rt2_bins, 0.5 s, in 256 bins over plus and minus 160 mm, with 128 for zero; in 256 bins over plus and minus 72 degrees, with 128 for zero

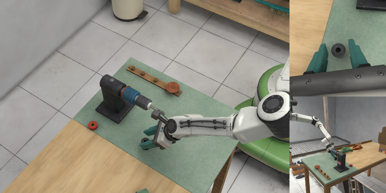R 769 -352 56, 25 -67 -70, -94 -34 0, 46. Base. Camera 1308 82 1256, -47 -37 -80, -58 82 -4

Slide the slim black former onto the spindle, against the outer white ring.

0 129 124 121 128 128 128 238 128 128 128
